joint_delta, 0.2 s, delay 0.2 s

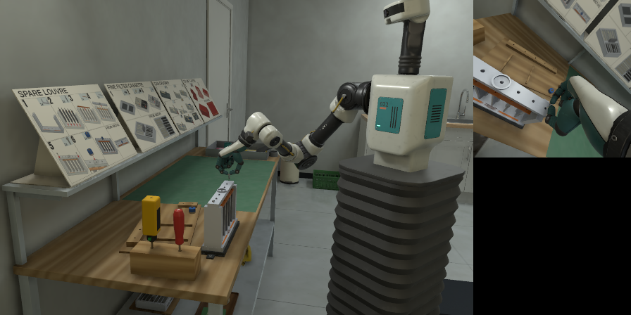R joints 1 39 125 10 -100 57, 397 -417 197, 0 0 -100, 70 -71 0, 0, tips 17 35 106, 19 54 108, 7 44 68, -10 41 61, -21 40 55. Torso joints 446. Base. Camera 1118 667 580, -56 -80 -23, -82 57 2

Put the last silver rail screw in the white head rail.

R500488494488505492501t500502499i500498499m500500500r500500500l500500500 B500500500
